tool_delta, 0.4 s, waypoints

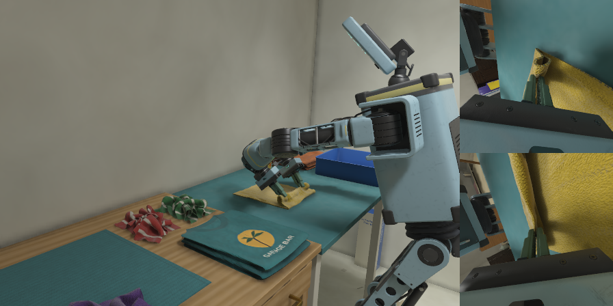R 344 540 1589, 41 71 -58, -56 69 46, 5. L 240 540 1455, 66 71 -26, -57 69 45, 5. Base. Camera 1381, 0 24 97, 100 -2 0

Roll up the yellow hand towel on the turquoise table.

R500507496500500500498 L499508495500500500499 B500499500
